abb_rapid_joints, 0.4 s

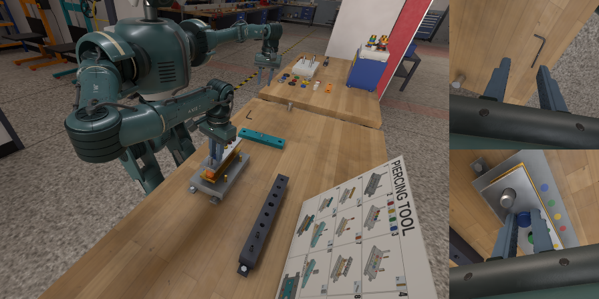R joints 86 44 -89 122 87 -90 2, 369 -141 115, 0 0 -100, -97 25 0, 18. L joints 106 82 -93 125 -81 100 -32, 338 347 200, 0 0 -100, -96 -26 0, 35. Torso joints 426. Base. Camera 626 -613 549, -35 72 -61, 88 47 6
T_ROB_R: MoveAbsJ [85.6,43.8,-88.7,121.6,86.6,-90.5,2.4], vmax, fine, tool0;
T_ROB_R: g_MoveTo 18.2;
T_ROB_L: MoveAbsJ [106.2,82.3,-93.3,124.6,-80.8,99.5,-31.6], vmax, fine, tool0;
T_ROB_L: g_MoveTo 35.3;
Set_torso [426.1];
Set_base [0.0,0.0,0.0];

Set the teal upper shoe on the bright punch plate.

T_ROB_R: MoveAbsJ [86.0,43.9,-88.4,121.5,87.4,-90.9,2.2], vmax, fine, tool0;
T_ROB_R: g_MoveTo 33.2;
T_ROB_L: MoveAbsJ [105.7,81.7,-93.4,124.7,-81.1,99.0,-32.9], vmax, fine, tool0;
Set_base [-0.2,0.1,0.0];
